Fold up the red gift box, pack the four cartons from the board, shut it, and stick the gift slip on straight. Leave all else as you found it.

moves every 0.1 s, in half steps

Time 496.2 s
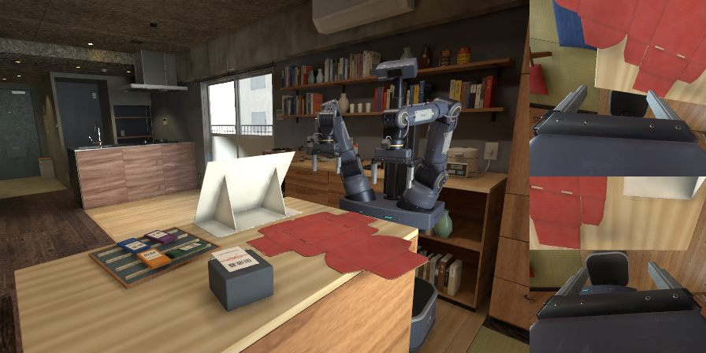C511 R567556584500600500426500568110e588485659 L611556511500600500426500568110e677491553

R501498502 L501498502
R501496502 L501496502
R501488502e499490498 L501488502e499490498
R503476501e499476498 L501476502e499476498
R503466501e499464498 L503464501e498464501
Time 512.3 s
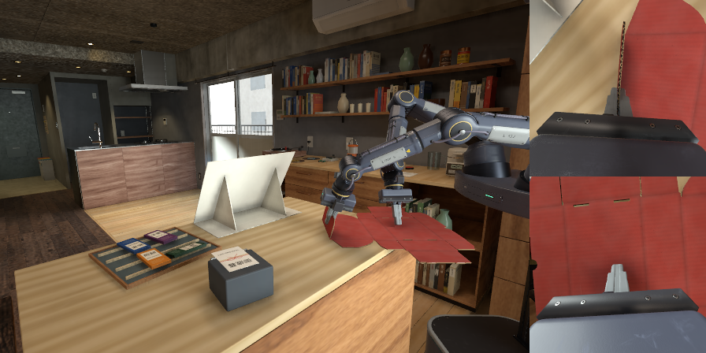C511 R622595515498591458400500505000e649483585 L556590511477591535596526495002e638504473

L502502499503500501540
L502502499502500499540
L502502499502500499540
L502502499502500499540
L504500498503500501540
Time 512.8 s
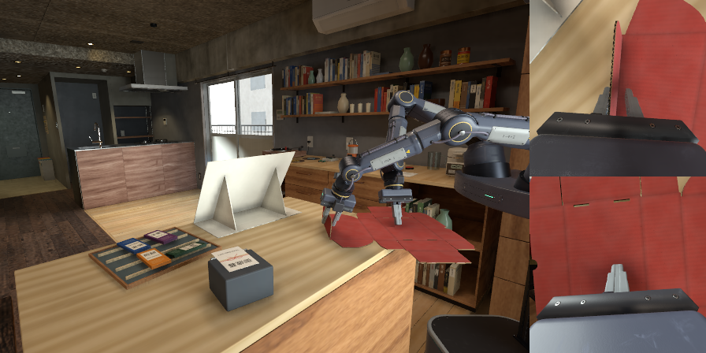C511 R622595515499591458400501505000e649483585 L556590511478591535597526495026e638504473

L504498498501500502540
L502498499500500500540
L502500499500500500540
L502498499500500500540
L502496499500500500531
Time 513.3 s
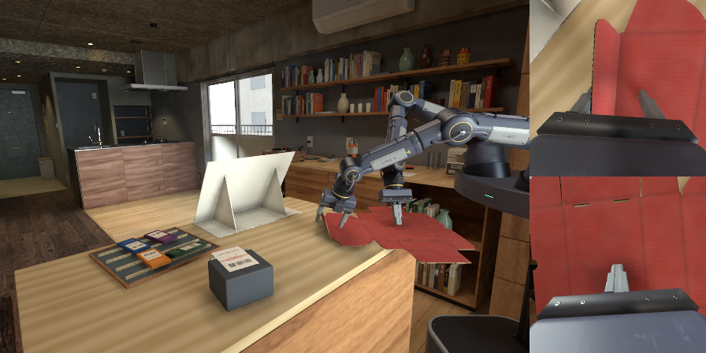C511 R622595515499591458400501505000e649483585 L556591511477591535596526495083e638504472

hold
hold
hold
hold
hold
hold
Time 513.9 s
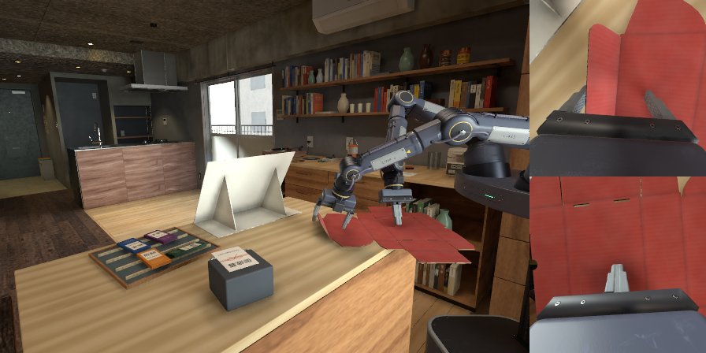C511 R622595515499591458400501505000e649483585 L556591511478591535596526495101e638504472

hold
L497498499
L489494500
L488478496
L492454490
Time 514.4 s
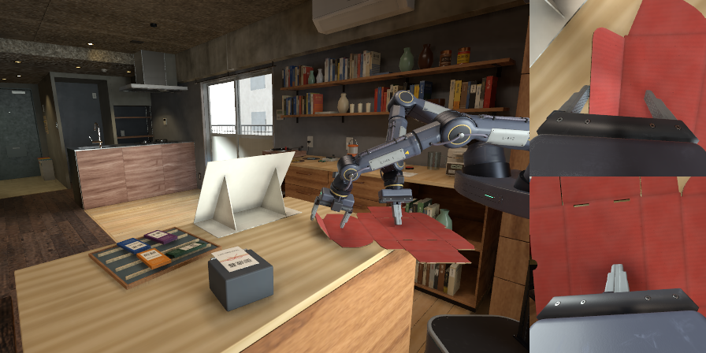C511 R622595515499591458400501505000e649483585 L554589511478591535597526495100e638505473

L501442480
R502510499 L512444471
L519450462
L524454458e515440472
L521466466
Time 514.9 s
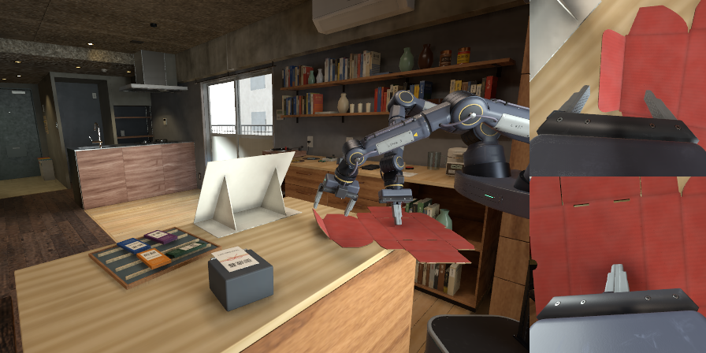C511 R622595515498591458400501505000e649483585 L557575503477591535596526495100e640490466

L511482485
hold
hold
hold
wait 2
L501500497
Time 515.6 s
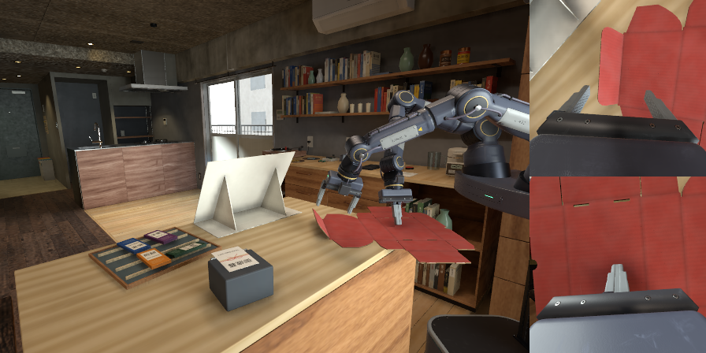C511 R622595515498591458400500505000e649483585 L558573501477591535596526495100e641488465

hold
hold
hold
L536516470510500494460
L568534440521502489460
L581540422527504487460
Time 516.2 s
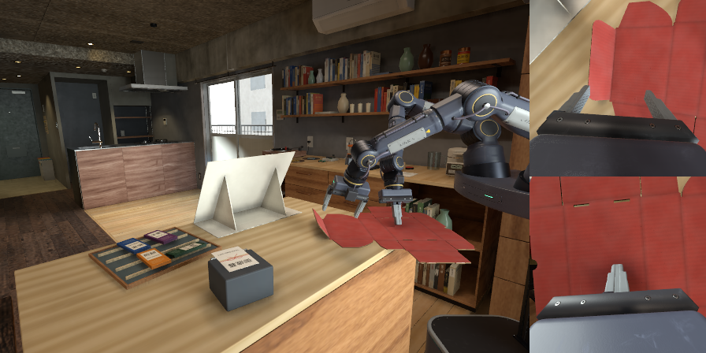C511 R622595515498590457400500505000e649483585 L565577494481589542597522496100e643486456

L580540426528504484500
L581540428527504482500
L581538428526504485460
L580538426526504485460
L582540426526504485460
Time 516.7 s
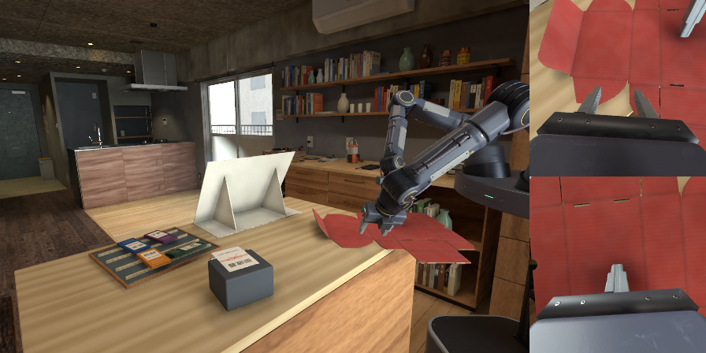C511 R622595515498591458400500505000e649483585 L586587475494578563599510497060e649492430

L579542429526506485460
L572546438524504486460
L553556466518502491460
L534562493510502494468e499556492
L515532520
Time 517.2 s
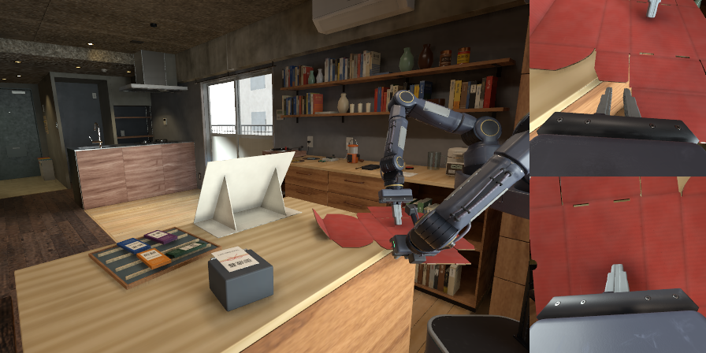C511 R622595515498591458400500505000e649483585 L601600463503565576600501495020e654506417

L509494533
L503456529
L503436523
L501430530491500499500
L503440540478500500500
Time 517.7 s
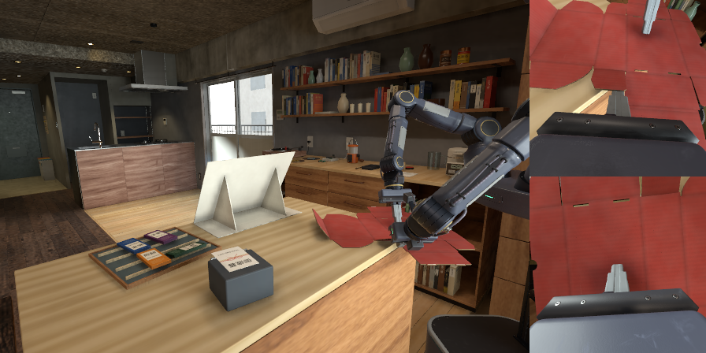C511 R622595515498591458400500505000e649483585 L602593469504565576600500495000e654496419

L503452550466500501500
L504464557456502503500
L505480561450502503500
L505496561450500503500
L504510559450500503500
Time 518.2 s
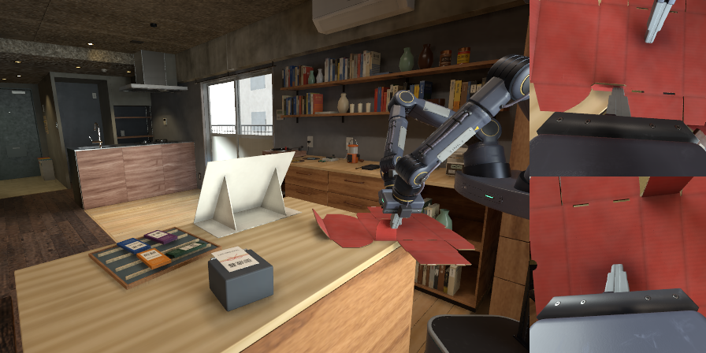C511 R622595515498591458400500505000e649483585 L603584483503588548600500494000e652473443

L503520550454500504500
L504530542465500504500
L504536531477500503500
L503538518489500500500
L501532513
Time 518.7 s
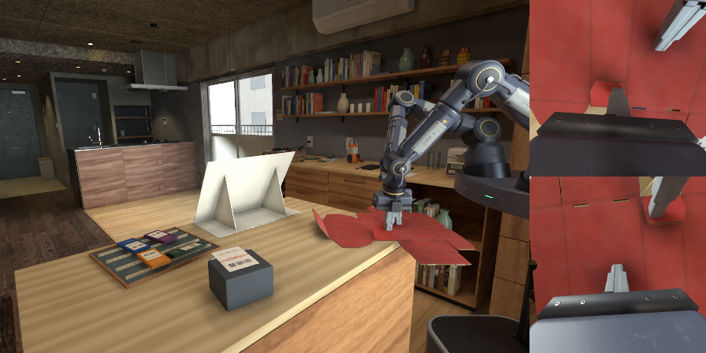C511 R622595515498590457400500505000e649483585 L604592495501598517600500495000e649472468

L500520506
L503502501
L501466493e513476499
L501434482
L498414464
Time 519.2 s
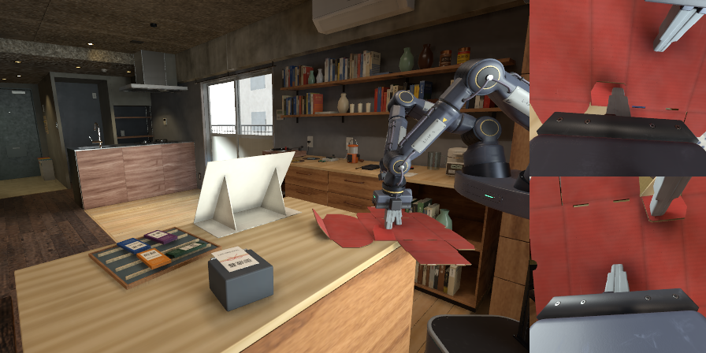C511 R622595515498590457400500505000e649483585 L604587494501598518600500495000e650469468

L504414446502500499500
L543444446516500498500
L585482455533500497500
L602510454542500498500
L600522453542500498500
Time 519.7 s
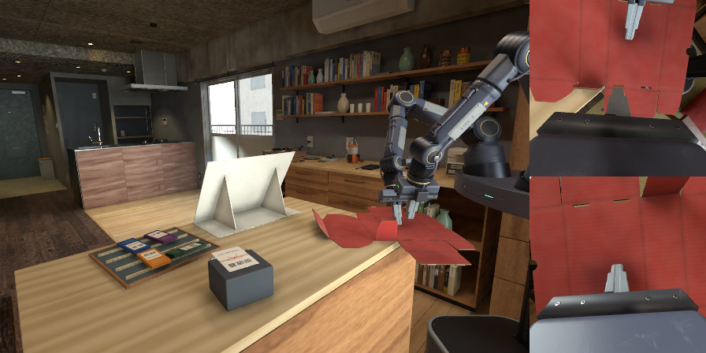C511 R622595515498590457400500505000e649483585 L615576482502594533600500495000e662459443

L587534449538500498500e530538378
L581544445535500496500
L580550442533500497500
L579552440534500499500
L574554444534500499500
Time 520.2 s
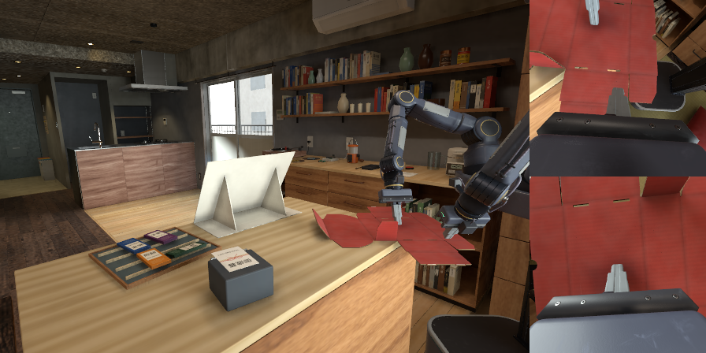C511 R622595515498591458400500505000e649483585 L640588466503576565600500495000e671474412

L568558451530500499500
L550564475521500498500
L530564501512500497500
L515534522
L506494532
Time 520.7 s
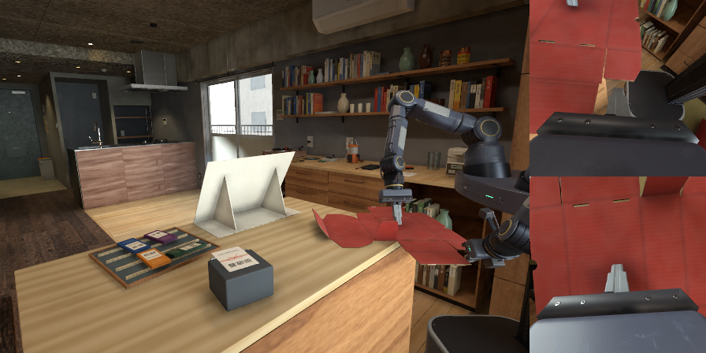C511 R622595515498591458400500505000e649483585 L651602462504564577600500495000e675494399

L503458529498500501500e498458516
L503436523498500501500
L502432527490500502500
L503438540479502502500
L504452552466502501500
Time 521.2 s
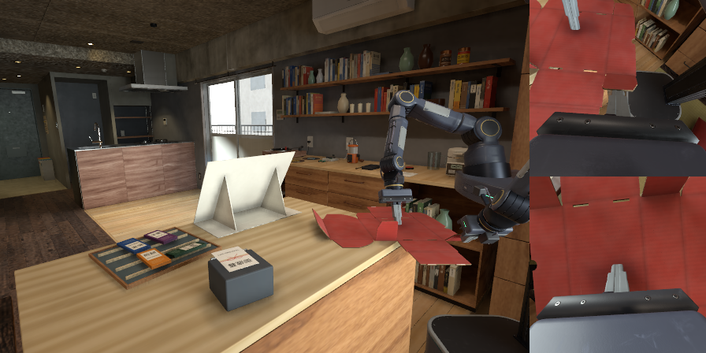C511 R622595515498591458400500505000e649483585 L651590468503568573600500495000e676477406

L504466557455500501500
L505480556453500502500
L505492554456500503500
L503504550460500503500e460454635
L503514544462500502500e463468642
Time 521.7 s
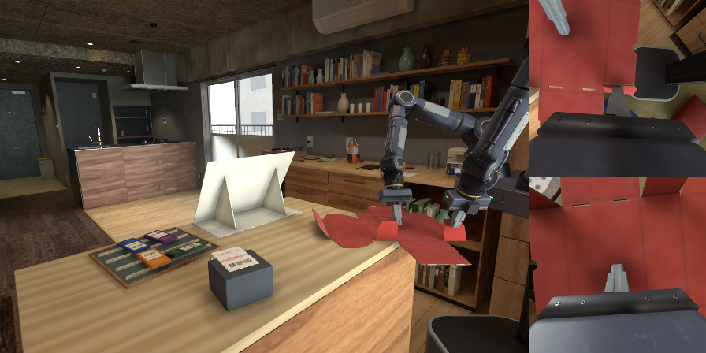C511 R622595515498591458400500505000e649483585 L652584484502592538600500495000e667457438

L503522540465500504500
L502528536473500502500
L503534529481500501500
L502538521
L503534514
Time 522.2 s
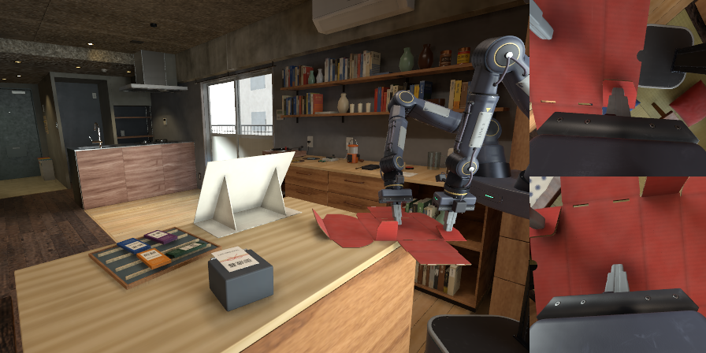C511 R622595515498590457400500505000e649483585 L653591492501598518600500495000e659458468

L502518506500500500500
L502496499
L501460491
L500428478
L499412460
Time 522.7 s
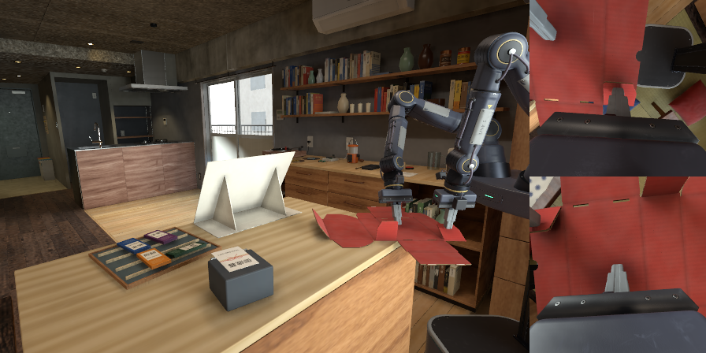C511 R622595515498590457400500505000e649483585 L653589491501598517600500495000e664453467

L498416451
L501454470
L501486491
hold
L502500499
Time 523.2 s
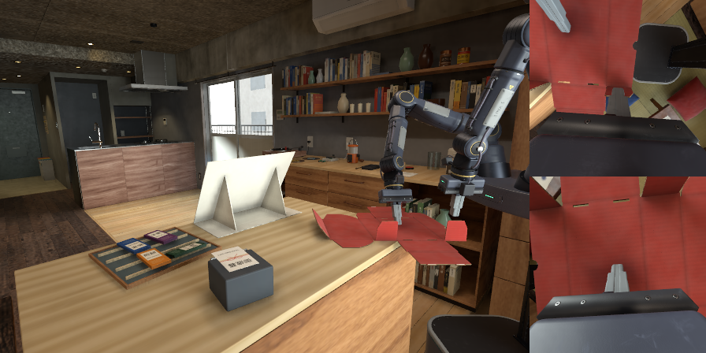C511 R622595515498591458400500505000e649483585 L652576484501598518600500495000e675444460

R503504501 L495500504502500499500
R500464506500500500500 L457500528511500500500
R497424519496500502500 L419500556519500499500
R486432551486502502500 L401498570523500499500
R478476584477500501500 L402502572525500498500
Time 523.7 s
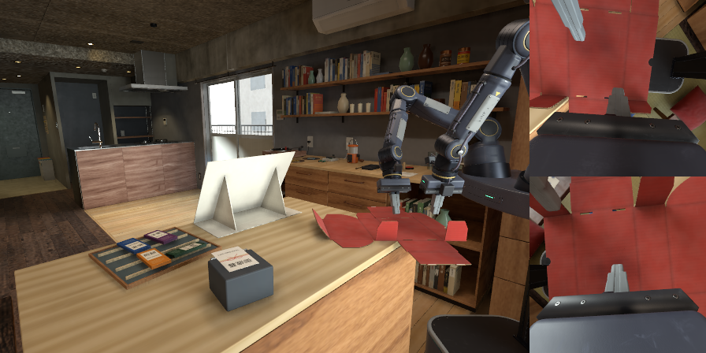C511 R620585520497589454400500506000e654478594 L638576494502596529600500495000e667450458

R472512602472500501500 L409524567523500499500
R470526603473500502500 L421548556522500500500
R470532603473500502500 L454572531513500501500
R472532600473500502500 L485584510
R474532595473500502500 L501568502
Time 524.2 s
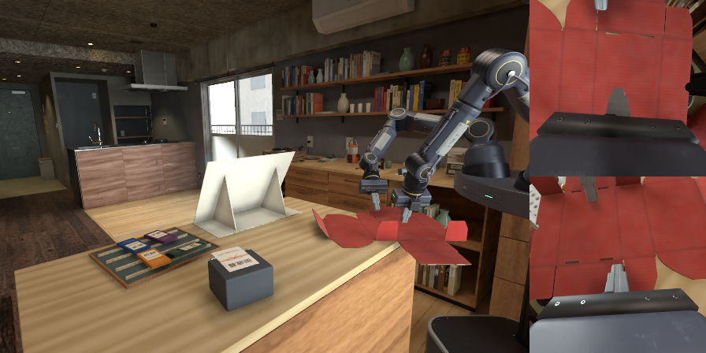C511 R612591547497575434400500505000e665502626 L621590505503591542600500494000e651469455

R473538589475500502500 L502546499
R479554556481500501500 L501522497
R488560518489500500500
R493534483
R498494468
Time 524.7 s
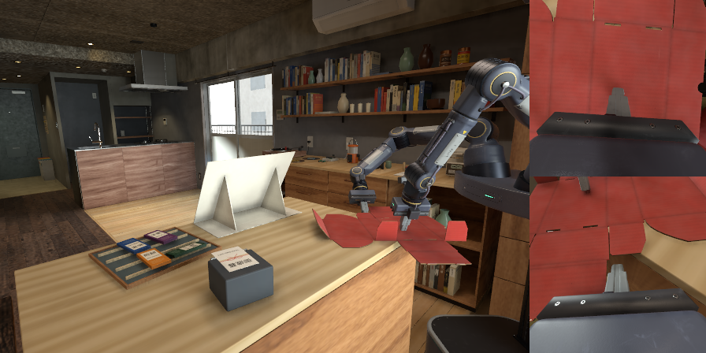C511 R607603559496564423400501505000e670523630 L621595505502591542600500494000e649474454

R501456470 L504508498500500500500
R500434478
R499432470509500501500
R498438458521500498500
R498450447535500496500
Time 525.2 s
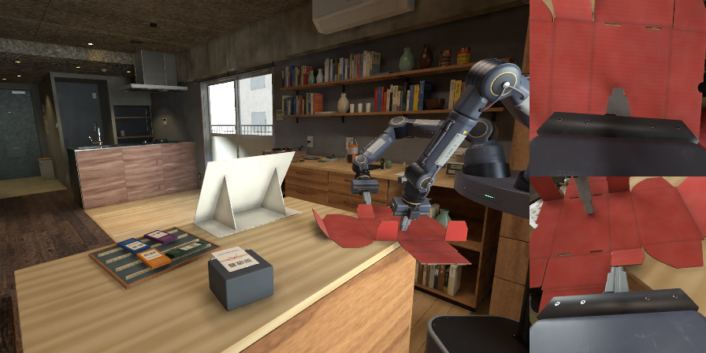C511 R607588551496570428400500505000e666507627 L621595505502591542600500495000e649474454

R498466442546500496500
R499480438550500497500
R499494438550500497500
R496508443549500498500
R497520450545500499500
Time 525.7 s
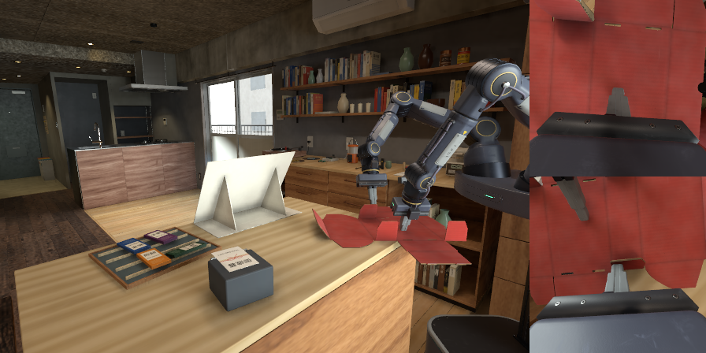C511 R606585535499593464400501506000e653481597 L621595505502591542600500495000e649474454

R499530460534500499500
R500536468523500499500
R501536480513500499500 L502508499
R502532488
R502520495
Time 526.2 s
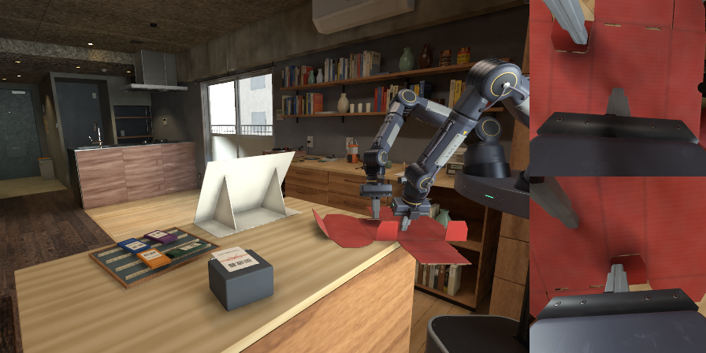C511 R605593528499599483400500506000e648482578 L621595505502590543600500495000e648474454

R502502499
R501466508
R503434518
R504412537
R512412551496500500500
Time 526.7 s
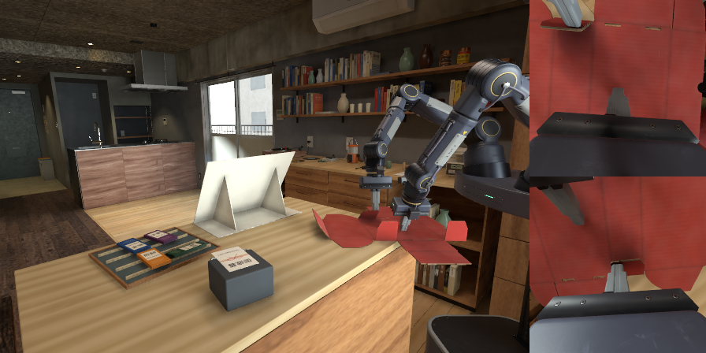C511 R606583531499599483400500506000e652475582 L621595505502590543600500494000e649474454

R549442547481500501500
R588480536467500503500
R605510531460500501500
R602524534460498501500
R595536541462498502500
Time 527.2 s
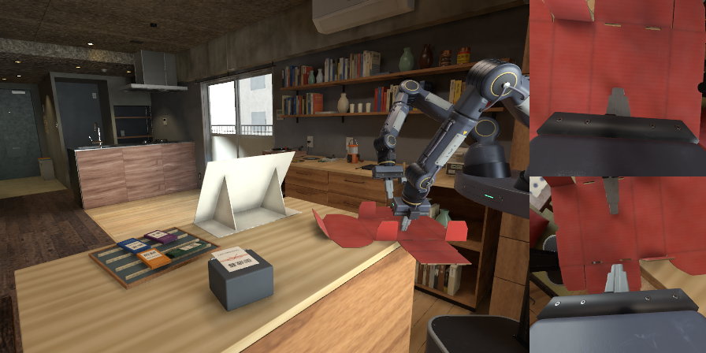C511 R626578542498590457400500505000e666471609 L621595505502591542600500494000e648474454

R590544546464500502500
R586550547466500501500
R583550546466500501500
R581552545467500503500
R574556539470500501500
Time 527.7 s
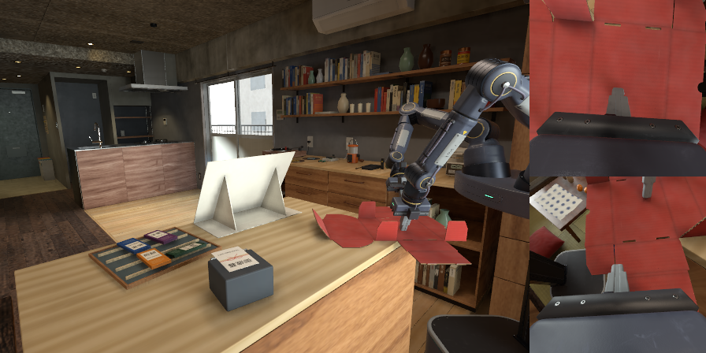C511 R648591555496572431400500505000e687496641 L621595505502591542600500494000e648474454

R553566519478500500500
R530566499489500500500
R511534478
R504494466500500500500
R499458472
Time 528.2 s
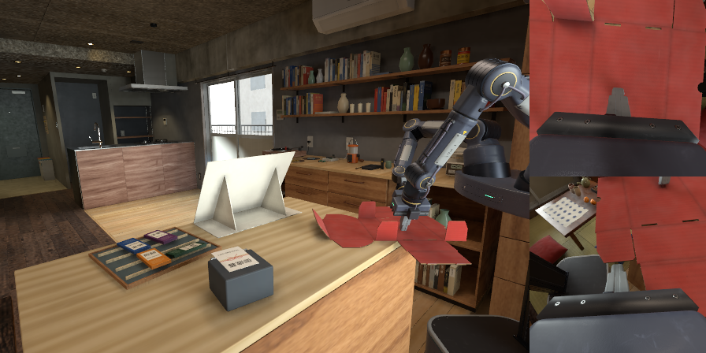C511 R656601554496564423400500505000e694513646 L621595505502591542600500494000e648474454

R500436478502500499500
R499432472510502498500
R499438460519500499500
R500456457527498498500e422386426
R499470455533500497500e410378394
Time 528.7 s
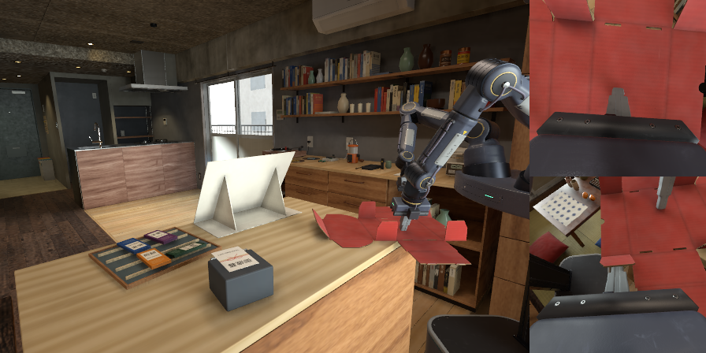C511 R655587547497571430400500505000e683489636 L621595505502591542600500495000e649474454

R500478457536500498500e416378368
R498486458534500499500e427392353
R499496460532500498500e445414348
R499500460532500498500e456426339
R499508460534500499500e470444335
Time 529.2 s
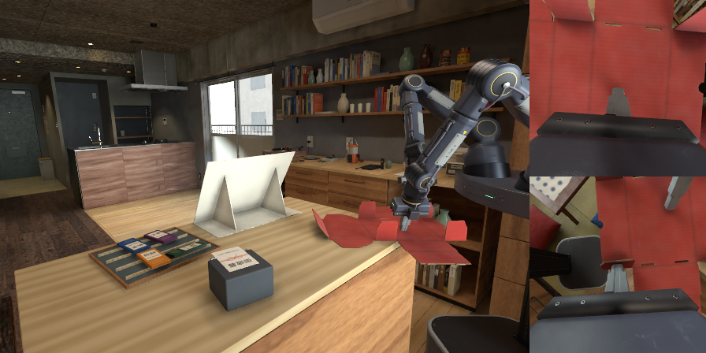C511 R655584535498591458400501506000e665463597 L621595505502591542600500495000e648474454

R499514460534500499500e482460333
R498522462532500498500e490480347
R497530467525500498500e491500372
R499536472517500500500e487516404
R501538482
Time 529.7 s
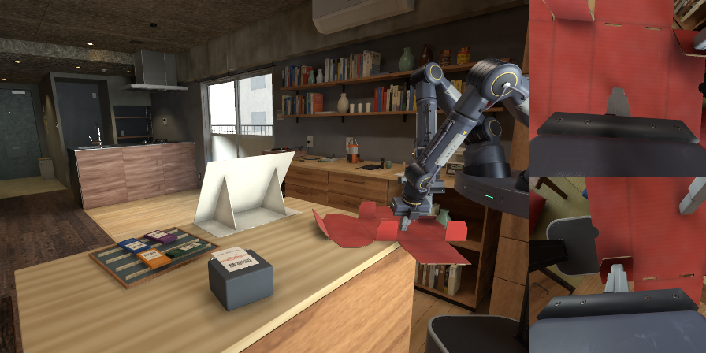C511 R654590526499598481400501506000e662459561 L621595505502591542600500495000e648474454

R501528491
R501514497
R503484503
R503450512
R502422527
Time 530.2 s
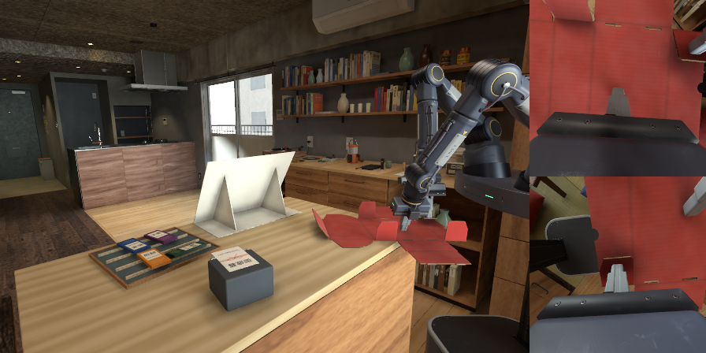C511 R654590526499598483400500506000e662458561 L621595505502590543600500494000e648474454

R504408546
R505426545
R504464526
hold
R502500499
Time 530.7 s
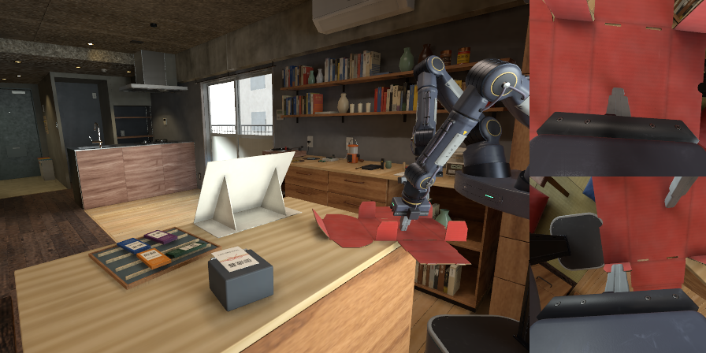C511 R655576533499598482400500506000e672450578 L621595505502591542600500495000e648474454

hold
hold
hold
hold
R502522484496498512540
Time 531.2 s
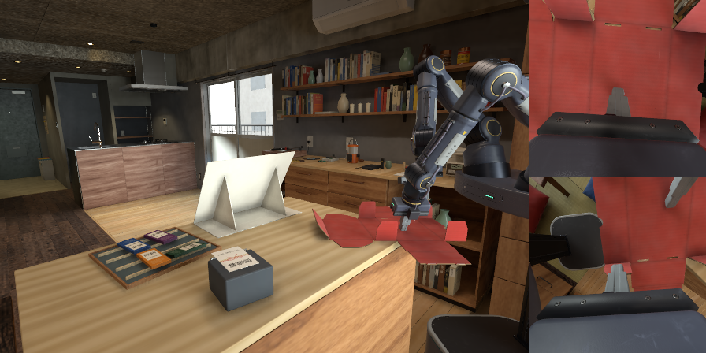C511 R655576533499598482400500506000e672450578 L621595505502591542600500494000e648474454

R505542470494498522540
R511552459491496525540
R509550459490496528540e522528293
R506550463490496530540e529558296
R502552462492498533540e531584315
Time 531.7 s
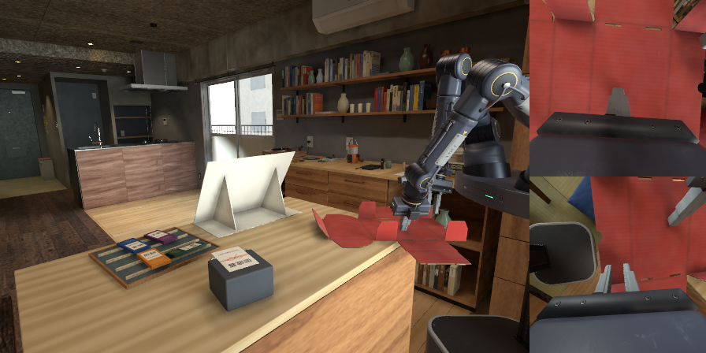C511 R656589524478594474402479504028e675456534 L621595505502590542600500495000e648474454

R503552460490498534538e531602338
R506554461490496534500e536616360
R501538471493496525500
R490508485496500512500
R483476496
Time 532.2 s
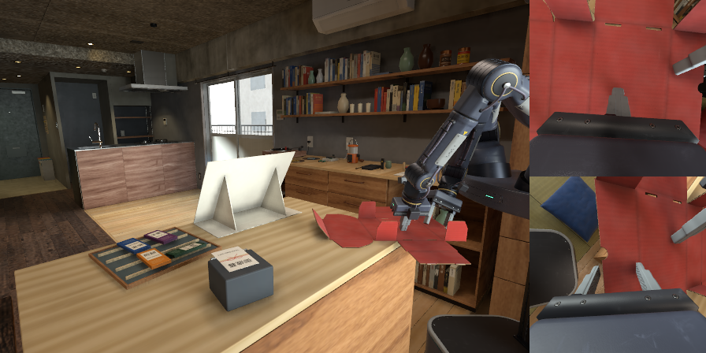C511 R656599516458585468410457503065e682476506 L621595505502590543600500495000e648474454

R487452501498500501500
R487442501498500490500
R478446498498500475500
R470458499498500468500
R467472503497500471500
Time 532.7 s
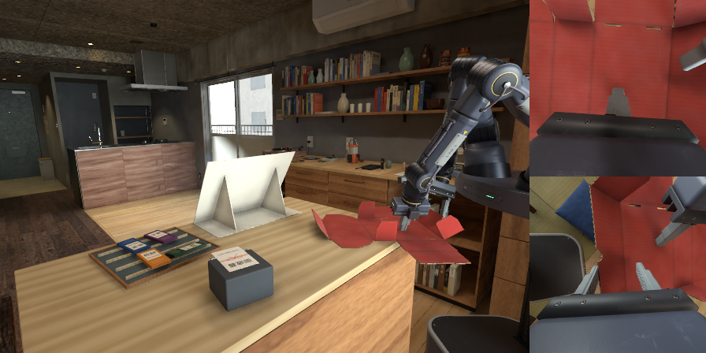C511 R652587516468589468405468504067e677456529 L621595505502591542600501495000e649474454

R468480502497500477500
R472486501498500479500
R466490501498502479500
R458496504498502479500
R459502506499502481500
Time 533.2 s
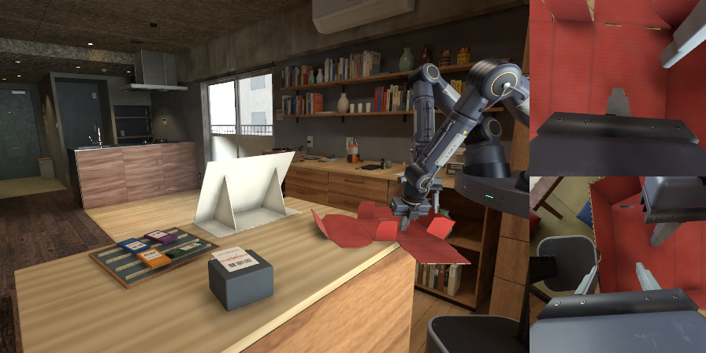C511 R644584516492594467400493504066e660460572 L621595505501591542600501495000e649474454

R471512503497502486500
R486520502497500493500
R494514500
hold
hold
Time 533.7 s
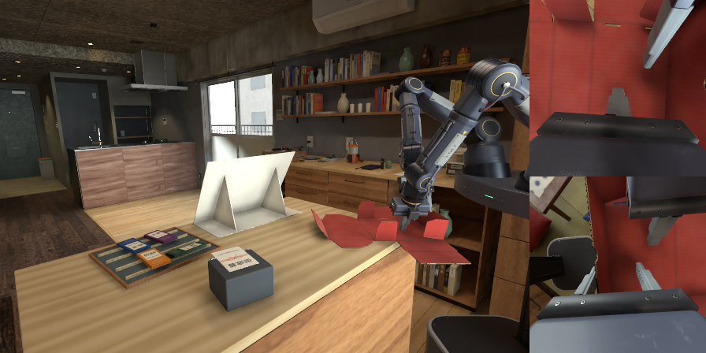C511 R640587516499594465400500504066e655470582 L621595505501591542600501495000e649474454

hold
R504500500500500500460
R513502499500500500460
R519502499500500500460
R522500500
R522500500
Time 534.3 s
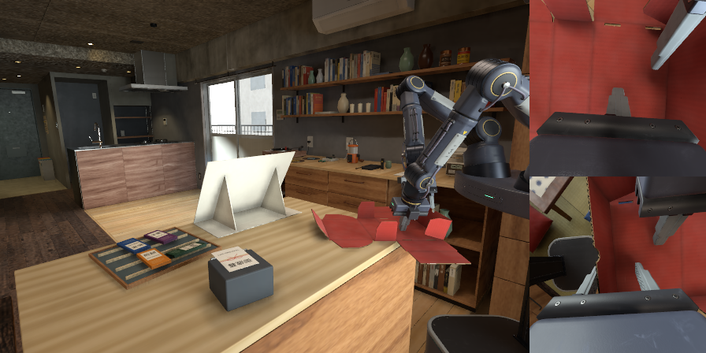C511 R643587516499594465400500504063e656468580 L621595505501591542600501495000e649474454

R517500500500502500460
R509500501500502500460
hold
hold
hold
